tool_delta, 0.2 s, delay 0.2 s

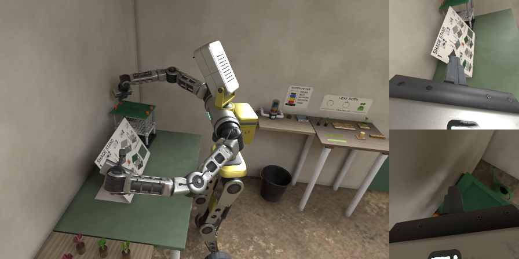R -451 798 1532, -34 85 41, 79 2 61, 0. L -269 712 788, -21 43 88, 87 49 -3, 0. Base. Camera 1073, 4 55 84, 100 -6 0

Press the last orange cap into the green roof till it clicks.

R500501501500499500500 L499497503500500500500
